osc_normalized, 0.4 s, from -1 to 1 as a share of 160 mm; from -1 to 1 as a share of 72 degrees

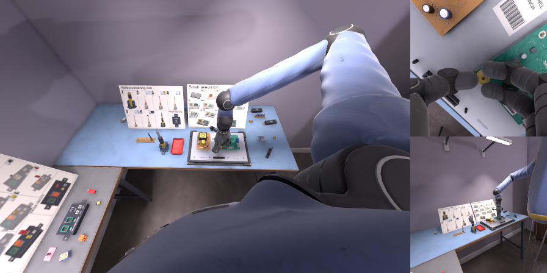R 504 -291 824, 0 0 -100, 44 -90 0, 3, tips 0 -12 157, 15 13 159, -15 14 160. Base. Head -22 54. Camera 124 -35 1576, 54 -22 -81, -37 -93 0

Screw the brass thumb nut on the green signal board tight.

[0.022, 0.000, 0.002, -0.004, -0.002, -0.579, 1.00, 0.000, -0.002, 0.006, 0.000, 0.005, 0.007, 0.000, 0.007, 0.005, 0.000, 0.000, 0.000, 0.000, 0.000]
